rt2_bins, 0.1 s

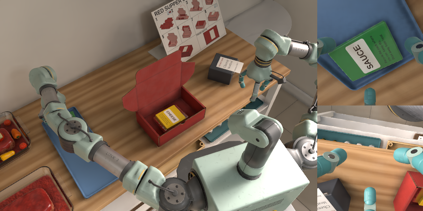R 369 -241 173, 0 0 -100, 3 100 0, 68, tips 0 -42 147, 37 21 147, -37 21 147. L 593 518 48, -1 0 -100, -17 99 0, 96, tips 0 57 147, 49 -28 147, -48 -28 147. Base. Camera -256 354 1058, 59 -19 -78, -32 -95 -1

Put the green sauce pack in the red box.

0 128 128 128 128 128 128 132 128 128 128 128 128 128 128 128 128 127 128 125 128 128 128 82 128 128 128 128 128 128 128 128 128 128 128 128
